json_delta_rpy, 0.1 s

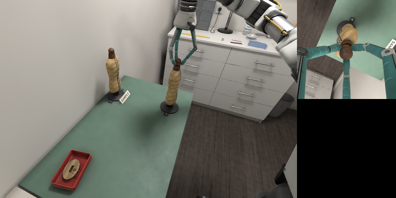R 416 -403 283, 0 0 -100, 99 -11 0, 25, tips 0 -19 200, 15 9 200, -17 9 200. Base. Camera 376 253 604, 18 -74 -65, -96 -28 5

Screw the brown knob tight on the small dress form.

{"arm": {"grip": 0.04, "thumb": {"thumb_x": 0.0, "thumb_y": 3.3, "thumb_z": -0.2}, "index": {"index_x": -4.1, "index_y": -2.2, "index_z": -1.2}, "middle": {"middle_x": 4.1, "middle_y": -2.1, "middle_z": -1.2}}}
